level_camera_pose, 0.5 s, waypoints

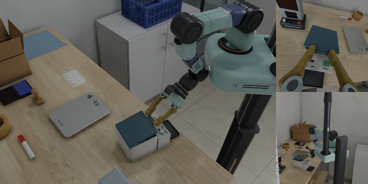R 60 664 581, -68 63 -38, -48 0 88, 39. Camera 796, 0 68 73, 100 -1 0
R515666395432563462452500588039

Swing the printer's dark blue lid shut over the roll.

R515667395432564463452500588031
